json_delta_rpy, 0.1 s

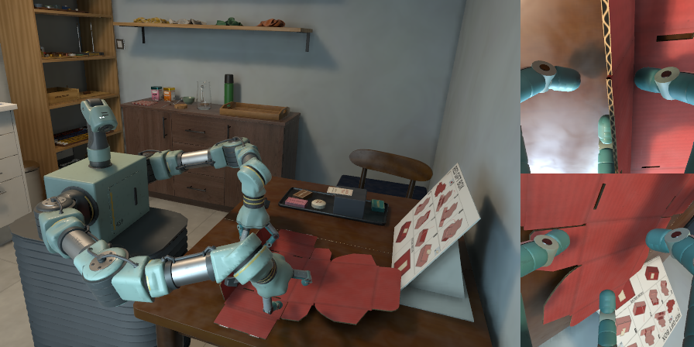R 668 -210 67, 20 69 -69, 19 67 72, 76, tips 0 -45 146, 40 23 147, -40 23 146. L 527 -5 15, 0 0 -100, 94 34 0, 51, tips 0 34 136, 29 -17 135, -29 -17 134. Base. Camera 793 -962 620, -24 91 -34, 96 27 4

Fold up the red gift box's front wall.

{"right": {"grip": 0.54}, "left": {"position": {"x": 1.4, "y": -0.1, "z": 0.1}, "rotation": {"roll": -0.1, "pitch": 0.0, "yaw": -1.6}, "grip": 0.32, "thumb": {"thumb_x": 0.0, "thumb_y": -0.7, "thumb_z": -1.5}, "index": {"index_x": -1.5, "index_y": 0.8, "index_z": 0.8}, "middle": {"middle_x": 1.6, "middle_y": 0.8, "middle_z": 0.0}}}
